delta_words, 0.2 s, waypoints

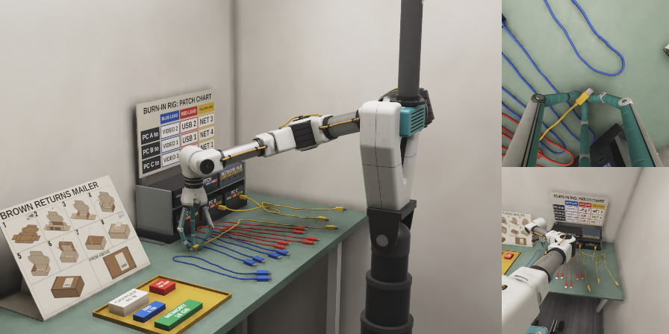R -185 768 1974, -2 100 1, -95 -2 32, 12, tips 0 -17 200, 4 8 199, -11 4 199. Base. Camera 781, 0 25 97, 100 0 0

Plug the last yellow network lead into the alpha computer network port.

R right 0 close 12t500511497i500491499m502494499 B500499500
